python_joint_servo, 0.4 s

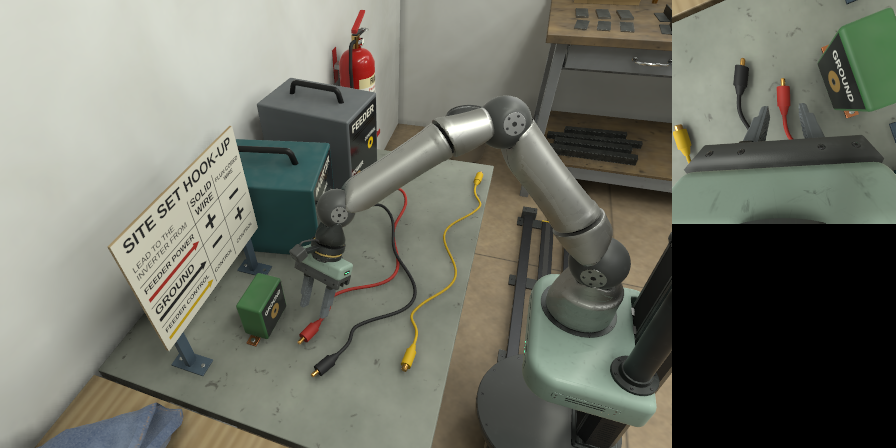R joints 12 36 47 89 -8 46 -45, 586 285 71, 12 43 -89, 96 -27 0, 42. Torso joints 356. Base. Camera 271 819 857, 31 -67 -67, -93 -36 -7
arm.servo_j([0.207, 0.631, 0.822, 1.552, -0.138, 0.808, -0.778])
arm.gripper.move(0.042)
torso.move(0.356)
base.move(0.000, 0.000, 0.000)

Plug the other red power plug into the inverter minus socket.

arm.servo_j([0.172, 0.662, 0.801, 1.550, -0.157, 0.771, -0.764])
